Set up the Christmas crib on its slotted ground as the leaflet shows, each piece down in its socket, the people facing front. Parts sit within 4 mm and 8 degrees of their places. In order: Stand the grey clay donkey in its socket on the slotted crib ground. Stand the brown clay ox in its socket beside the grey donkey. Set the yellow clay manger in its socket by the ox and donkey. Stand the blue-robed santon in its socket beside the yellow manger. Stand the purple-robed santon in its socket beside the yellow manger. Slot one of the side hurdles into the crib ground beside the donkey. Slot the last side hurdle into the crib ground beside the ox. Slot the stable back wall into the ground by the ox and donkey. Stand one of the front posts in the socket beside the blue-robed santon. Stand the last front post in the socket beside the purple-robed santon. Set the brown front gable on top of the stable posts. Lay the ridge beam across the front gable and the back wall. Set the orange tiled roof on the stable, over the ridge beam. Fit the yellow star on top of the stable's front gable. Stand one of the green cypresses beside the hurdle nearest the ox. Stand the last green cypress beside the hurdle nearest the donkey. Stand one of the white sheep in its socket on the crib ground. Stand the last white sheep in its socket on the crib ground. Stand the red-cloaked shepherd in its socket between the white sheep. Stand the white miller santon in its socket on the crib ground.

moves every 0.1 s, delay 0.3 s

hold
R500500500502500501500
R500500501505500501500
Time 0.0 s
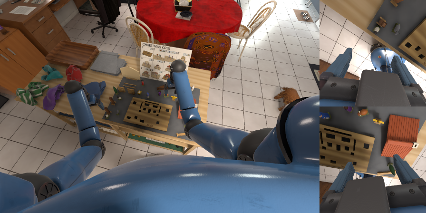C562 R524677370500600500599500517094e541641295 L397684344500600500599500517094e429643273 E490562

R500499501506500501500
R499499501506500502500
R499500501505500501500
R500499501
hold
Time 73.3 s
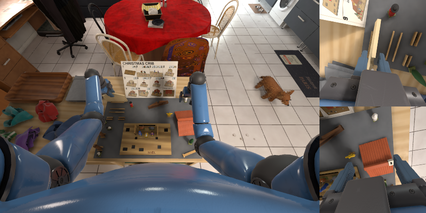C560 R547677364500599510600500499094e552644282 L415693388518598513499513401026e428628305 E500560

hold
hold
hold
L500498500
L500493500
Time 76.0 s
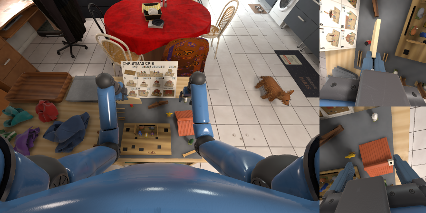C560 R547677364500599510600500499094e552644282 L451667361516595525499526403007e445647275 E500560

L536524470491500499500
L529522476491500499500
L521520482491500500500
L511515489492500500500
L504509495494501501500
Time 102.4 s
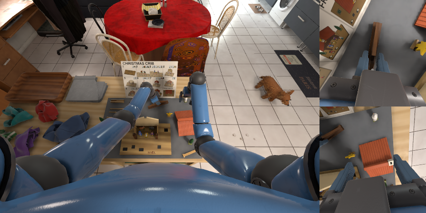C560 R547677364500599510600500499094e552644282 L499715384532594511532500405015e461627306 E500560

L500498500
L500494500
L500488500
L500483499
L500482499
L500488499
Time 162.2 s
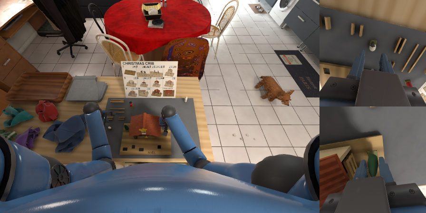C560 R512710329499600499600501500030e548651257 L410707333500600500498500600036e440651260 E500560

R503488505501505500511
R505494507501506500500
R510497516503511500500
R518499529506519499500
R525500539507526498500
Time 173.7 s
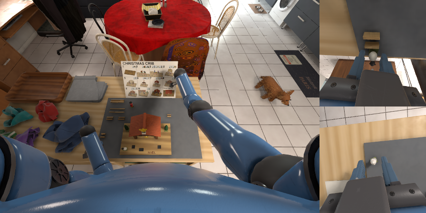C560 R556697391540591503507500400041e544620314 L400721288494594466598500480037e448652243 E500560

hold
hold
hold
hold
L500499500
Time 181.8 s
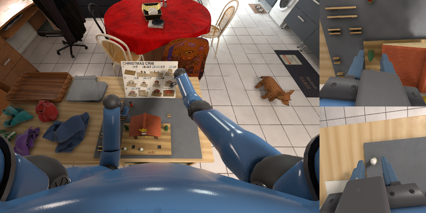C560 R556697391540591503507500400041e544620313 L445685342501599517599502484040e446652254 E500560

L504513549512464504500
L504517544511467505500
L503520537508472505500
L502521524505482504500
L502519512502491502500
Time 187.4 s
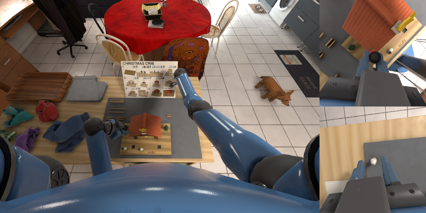C560 R556697391540592503507500400041e543620314 L453677310536591520549500413018e452649225 E500560

L500538492500506500500
L500545497
L500546499
L500542499500500501500
L500534499
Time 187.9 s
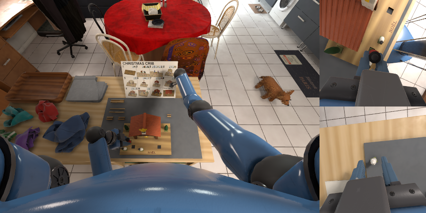C560 R556697391540592503507500400041e543620314 L454692299540591510524500403018e455647218 E500560

L500524500
L499512500
hold
L500499500
hold
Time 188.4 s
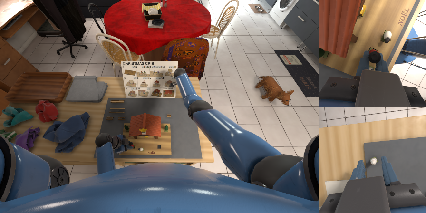C560 R556697391540591503507500400041e544620314 L454713299540591509524499403018e455647218 E500560

hold
L501501500
L502502500500500499500
L502503500
L501503500
L500504500
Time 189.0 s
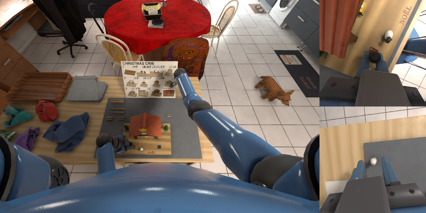C560 R556697391540591503507500400041e543620314 L454714299539591509524500403018e455647218 E500560

L499505500
L500505500
L500506499
L500506500
L501505500
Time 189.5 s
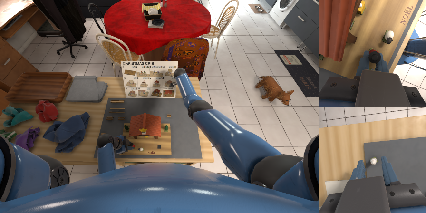C560 R556697391540591503507500400041e543620314 L454716299540591510524500403018e455647219 E500560

hold
hold
hold
L500503500500500500510
L500503500500500500508
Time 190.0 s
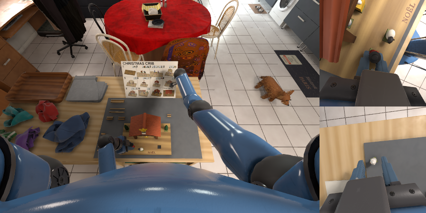C560 R556697391540591503507500400041e543620314 L454718299540591510524500403018e455647219 E500560

hold
hold
hold
hold
L501498500
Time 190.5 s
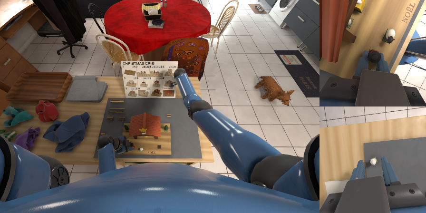C560 R556697391540592503507500400041e543620314 L454718299540591510524500403028e455647219 E500560

L501490500
L500479500
L499468500
L499459500500500501500
L497455500500500505500
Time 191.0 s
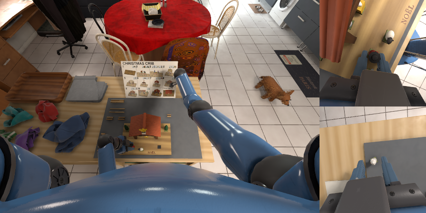C560 R556697391540591503507500400041e543620314 L455715299540591510524500403026e455647219 E500560

L494456500500499509533
L488461501500499510500
L481467503500499510500
L472473505500499511500
L465479506501500511500
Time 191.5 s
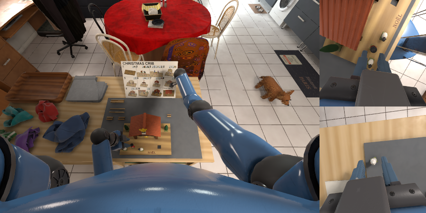C560 R556697391540591503507500400041e543620314 L452693299531594511525503403026e454646216 E500560

L457485508501500512500
L452491508500499513500
L452494507500499512500
L456496507501499511500
L465497506501500510500
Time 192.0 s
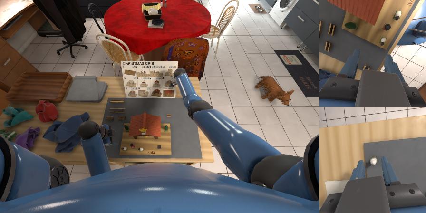C560 R556697391540592503507500400041e543620314 L433680303510599513525510404059e454649223 E500560

L475498504500500507500
L487499502500500504500
hold
hold
L500500500
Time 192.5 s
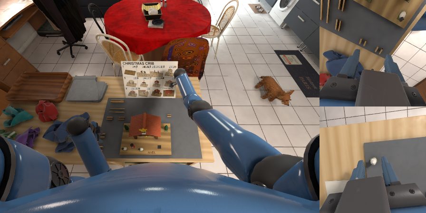C560 R556697391540591503507500400041e544620314 L415679306494599514524515404059e453651233 E500560

R500499500 L500502500
Re500508498 L500505500e500506501
Re501516496 L500509500e500511501
Re501520495 L500512500e500515501
Re501520496 L500515500e500516501
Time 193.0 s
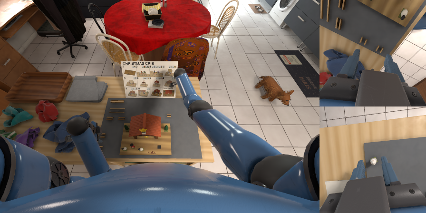C560 R556697391540591503507500400041e543620314 L414679306493599514524515404059e453650233 E500560

Re500522497 L500517500e500518501
Re500522497 L500518500e500519501
Re500522498 L500518500e500519500
Re500520499 L500518500e500519500
Re500517500 L500517499e500517500
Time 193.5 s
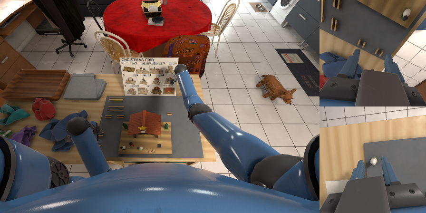C560 R556688391540592503507500400041e544622311 L414679306493599514524515404059e453649233 E500560

Re500515500 L500514499e500515500
R500500500e500511500 L500511500e500512501
Re500507501 L500508500e500508501
R500500500 L500504500e500504500
hold
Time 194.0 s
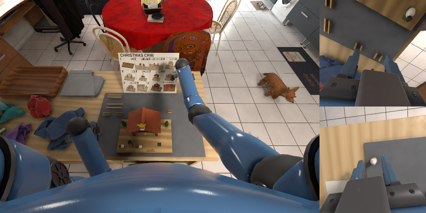C560 R556679391540592503507500400041e544623310 L414678306493599514524515404059e453650233 E500560

hold
R499509500
R497519501500499500500
R497527502500498500500
R499531502500498500500
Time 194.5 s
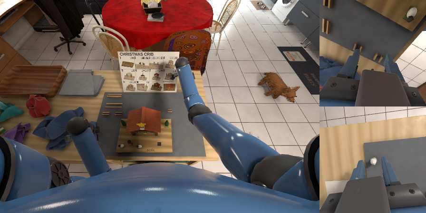C560 R556678391540591503507500400041e544624310 L414678306493599514523515404059e453651233 E500560

R501531500
R501529499
R501523500
R500516500
R500508500500500500500
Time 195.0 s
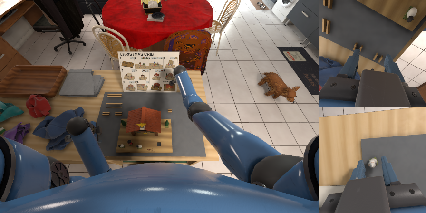C560 R555693391540591503509500400041e543622312 L414678306493599514524515404059e453651233 E500560

hold
hold
R500500500500500500460
hold
R500499500
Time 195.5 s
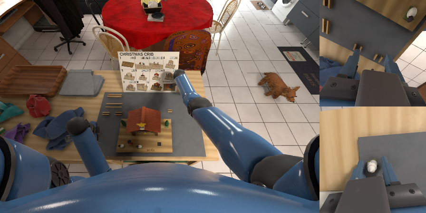C560 R555699392541591503509500400041e543618316 L414678306493599514524515404059e453651233 E500560

hold
hold
hold
hold
hold
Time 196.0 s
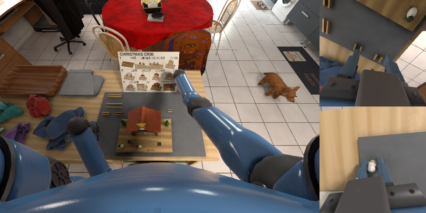C560 R555699392541591503509500400020e543617316 L414678306493599514524515404059e453651233 E500560

R500499500
R500494500
R500488500
R500484499
R500482499
R500488500
hold
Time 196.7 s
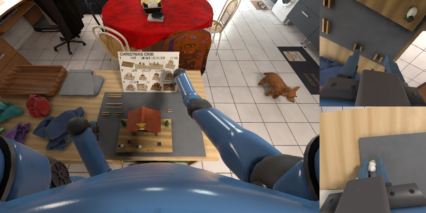C560 R555697392540591503509500400019e543619314 L414678306493599514524515404059e453651233 E500560

hold
R500500500
hold
R499499498500499500500
R495496492501492500500
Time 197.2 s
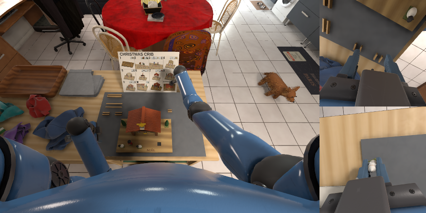C560 R555692392541591503509499400019e543621313 L414678306493599514524515404059e453651233 E500560

R491493484502485500500
R487490477501479500500 L500500499
R483486471500474500500
R481485467500471499500
R478484463500467499500
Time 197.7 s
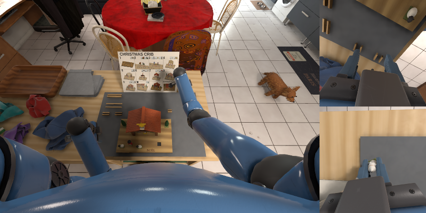C560 R553690388539591510521501402019e543630304 L414678306493599514524515404059e453651232 E500560

R475483460500463499500
R473482458500462499500
R473482457500461499500
R473482456500461499500
R472481456499462499500
